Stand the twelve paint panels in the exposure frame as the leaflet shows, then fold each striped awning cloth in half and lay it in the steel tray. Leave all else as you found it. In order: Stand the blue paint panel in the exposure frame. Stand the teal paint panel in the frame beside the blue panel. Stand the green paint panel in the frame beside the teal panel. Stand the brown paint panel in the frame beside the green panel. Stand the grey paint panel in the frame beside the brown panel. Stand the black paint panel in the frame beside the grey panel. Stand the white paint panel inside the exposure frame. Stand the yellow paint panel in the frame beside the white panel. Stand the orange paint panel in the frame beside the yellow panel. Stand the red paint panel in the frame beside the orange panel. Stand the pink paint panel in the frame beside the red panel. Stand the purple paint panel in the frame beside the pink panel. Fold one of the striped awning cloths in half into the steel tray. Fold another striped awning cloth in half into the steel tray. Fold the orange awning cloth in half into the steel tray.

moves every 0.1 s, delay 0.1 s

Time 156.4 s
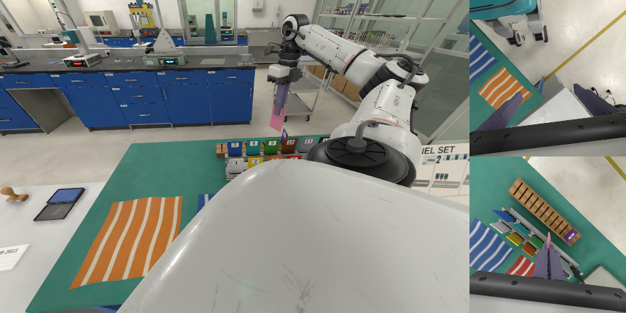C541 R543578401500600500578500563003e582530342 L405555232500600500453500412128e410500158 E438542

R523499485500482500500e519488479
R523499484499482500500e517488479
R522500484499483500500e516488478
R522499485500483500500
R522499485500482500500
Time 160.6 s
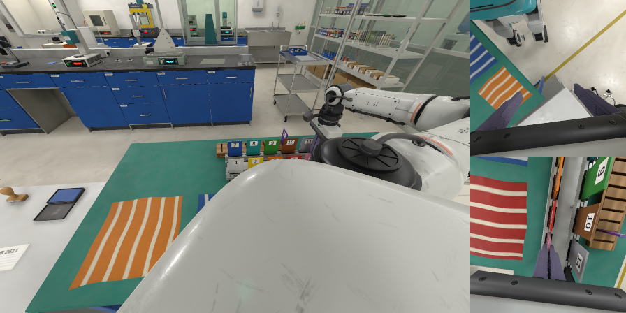C541 R578616377500600500492500600003e605535308 L405555232500600500453500412128e410500158 E438542

R500505500
R500503500
R500500500
hold
hold
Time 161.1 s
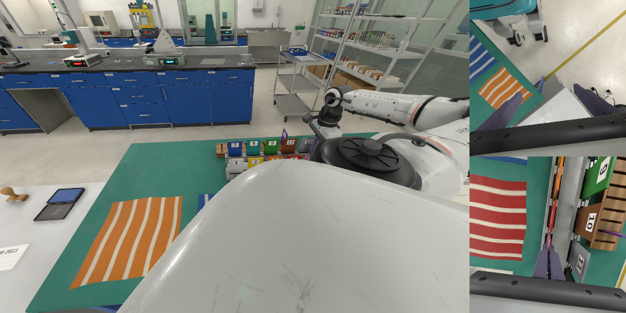C541 R578617377500600500492500600003e605535309 L405555232500600500453500412128e410500158 E438542

hold
hold
hold
R500500500500500500515
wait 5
R500497500
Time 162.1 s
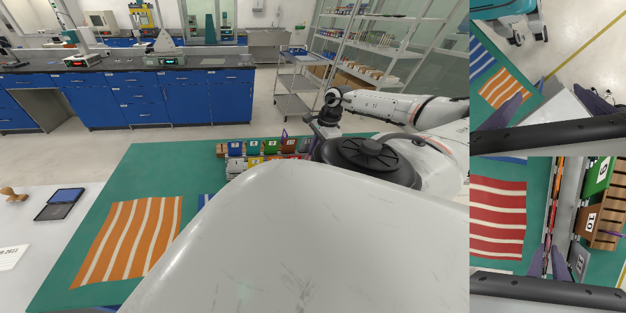C541 R578617377500600500492500600018e605535309 L405555232500600500453500412128e410500158 E438542

R500489500
R500480500
R500472499
R500468499e500492498
R500467500e500495499
